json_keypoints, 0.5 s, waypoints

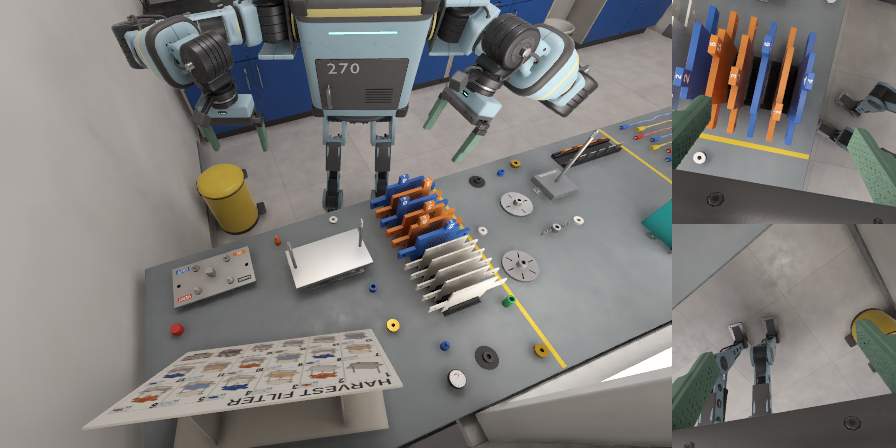R 419 -289 240, 0 0 -100, 0 -100 0, 110. L 427 184 266, 16 -35 -92, -92 -40 0, 110. Base. Camera 986 -11 726, -57 -6 -82, -5 100 -4
{"right": {"points": [419.0, -289.7, 359.8, 419.0, -224.4, 240.0, 419.3, -354.4, 239.6]}, "left": {"points": [408.6, 226.4, 376.5, 367.9, 158.2, 265.5, 487.0, 210.3, 266.0]}, "base": [0.0, 0.0, 0.000]}

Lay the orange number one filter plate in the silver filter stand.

{"right": {"points": [419.2, -289.9, 359.6, 419.1, -224.6, 239.8, 419.4, -354.6, 239.4]}, "left": {"points": [408.8, 222.9, 282.5, 401.6, 167.9, 172.1, 455.4, 191.8, 172.4]}, "base": [-0.1, 0.1, 0.000]}
